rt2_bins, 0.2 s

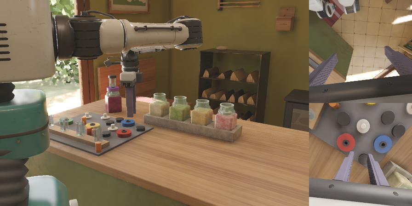R 397 -446 86, 0 -1 -100, 88 -48 0, 36. L 316 197 289, 0 0 -100, 0 100 0, 128. Base. Camera -701 -144 439, 91 -33 -27, -34 -94 0

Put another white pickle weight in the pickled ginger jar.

0 143 159 117 128 128 128 183 128 128 128 128 128 128 0 128 128 128
